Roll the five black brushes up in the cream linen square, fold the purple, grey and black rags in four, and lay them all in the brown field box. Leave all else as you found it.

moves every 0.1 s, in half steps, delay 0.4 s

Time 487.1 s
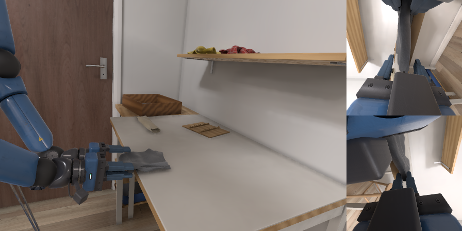C515 R477583387589513543512401506015e409515311 L468587414589514543487599495056e372514405

R500504500
R500502500
R500502500
hold
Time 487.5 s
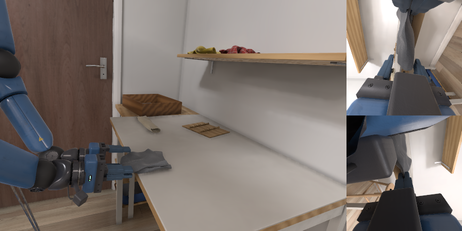C515 R476584387589513543512401506005e409515312 L468587414589514543487599495056e372514405

hold
hold
hold
L502498501
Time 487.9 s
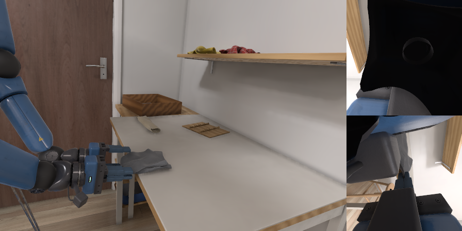C515 R476585387589513543512401506005e410515313 L468587414589514543487599495056e372514405

L504498500498500499500
L502496501
L502492501500500500497
L500490500
L498490499
L496490498
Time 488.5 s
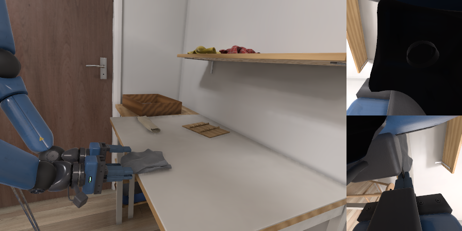C515 R476585387589513543512401506005e410515313 L468587414589514543488599494056e372514405

L496488498500500500492
L495488497
L495490497
L496492498
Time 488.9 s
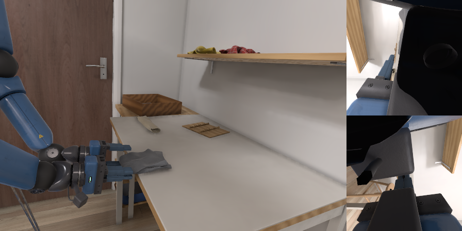C515 R476585387589513543512401506005e410515313 L468585414589514543488599494053e369514406

L496492498500500500485
hold
L498498499
L498500499
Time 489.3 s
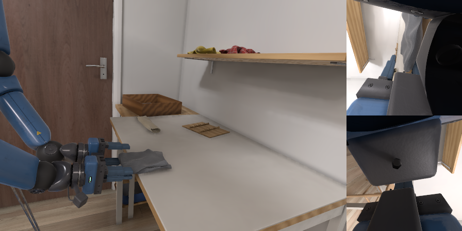C515 R476585387589513543512401506005e410515313 L467583414589514543487599494045e366515407

L496500498500500500485
L498502499
L498504499
L498504499
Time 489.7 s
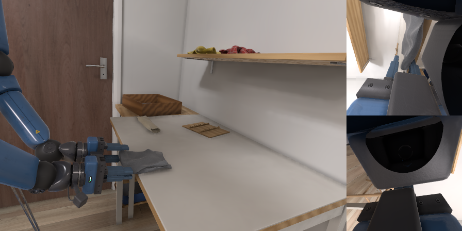C515 R476585387589513543512401506005e410515313 L467582414589514543487599494030e364515408

L500506500500500500492
L500506500500500500492
L500506500
L498506499
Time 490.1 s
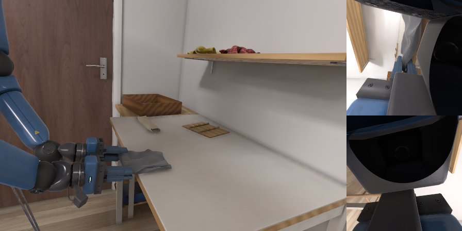C515 R476585387589513543512401506005e410515313 L466583413589514543487599494015e364515407

L498506499
hold
hold
L500500500
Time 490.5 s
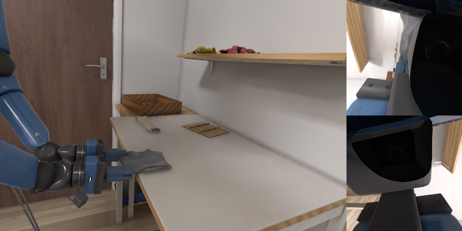C515 R476585387589513543512401506005e410515313 L466584413589514543487599494007e366515407

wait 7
R500496500498500504500 L502498501498500504500
R500494500496500507500 L502494501497500505500
R502490501494500511500 L501490503495500509500
R504486502493500514500 L501486503493500514500
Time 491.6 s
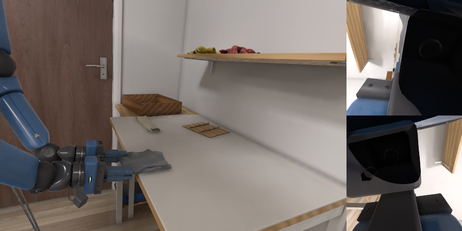C515 R476585387589513543512401506005e410515313 L466585413589514543487599494007e367515407

R504482502493500517500 L504482502492500516500
R504480502493500517495 L504480500492500516500
R505478503491500518500 L505480503492500519500
R507478504491500518500 L507478504492500519500
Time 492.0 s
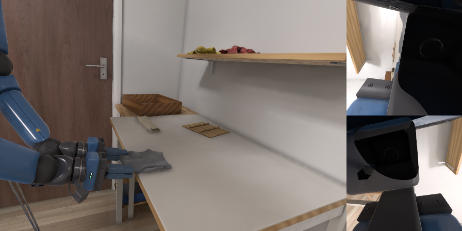C515 R477583387588521542518402509005e408515309 L467583414588520543482598491007e363515408

R509476505491500518500 L509476505491500518500
R512474504490500519500 L511474506490500519500
R512472507491500522500 L513472505491500522500
R512470507491500522500 L512470507491500522500
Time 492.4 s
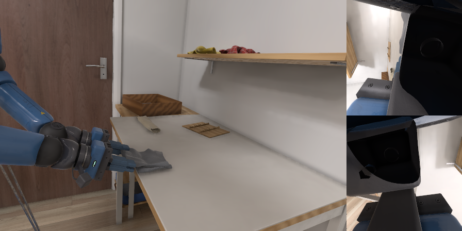C515 R478579387585535540532406515004e406514302 L468579414584535541469594485007e355514411

R512470506489500521500 L512470506489500521500
R514470507489500521500 L514470507489500521500
R518470509489500521500 L519470508491500522500
R519468510489500521500 L520468508491500522500
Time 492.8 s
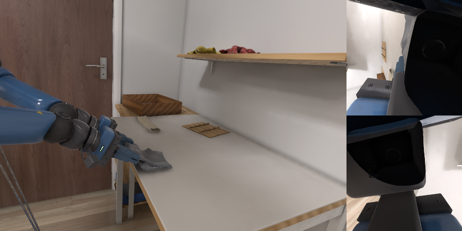C515 R480574388579548538544412520004e404514299 L470574415579548538457588479007e352514411

R520466508488500523500 L520466508491500522500
R521466511491498522500 L522464509489500521500
R521466511491500522500 L523464512489500521500
R521464511490500519500 L520464513492500520500
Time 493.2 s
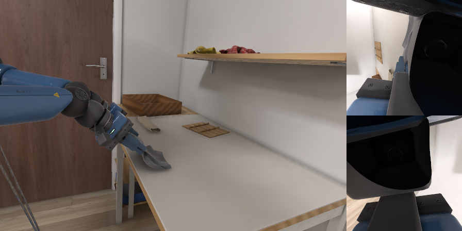C515 R484566390569565533559424528004e404514302 L474566417568565533442576471007e355514410

R520462513491500518500 L519464512492500519500
R519466512492500516500 L519466512492500516500
R518466514492500516500 L519464512493500514500
R518464514493500514500 L518464514493500514500
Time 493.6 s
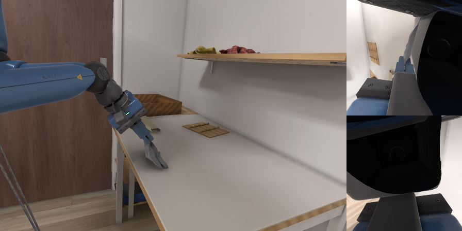C515 R489558393557578527570437533003e408515310 L479558419557578527430563466007e364515408

R516464513493500514500 L516466513493500514500
R514466512493500512500 L514466512495500513500
R512466511494500511500 L512466511496500512500
R511466510495500509500 L511464510495500509500
